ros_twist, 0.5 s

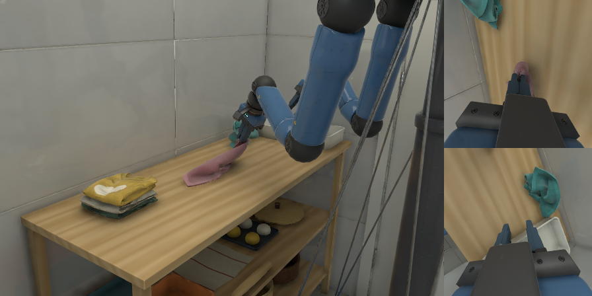R 462 -379 156, 49 27 -83, 87 -26 42, 35. L 518 -96 104, 45 -18 -87, -84 23 -48, 5. Base. Camera -243 1119 526, 54 -78 -31, -82 -58 2

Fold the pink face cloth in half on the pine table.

right_twist: {linear: {x: 0.000, y: 0.000, z: 0.000}, angular: {x: 0.00, y: 0.00, z: 0.00}}
right_gripper: {position: 0.035}
left_twist: {linear: {x: -0.066, y: -0.023, z: -0.058}, angular: {x: 0.07, y: 0.28, z: 0.08}}
left_gripper: {position: 0.007}
cmd_vel: {linear: {x: 0.000, y: 0.000}, angular: {z: 0.000}}
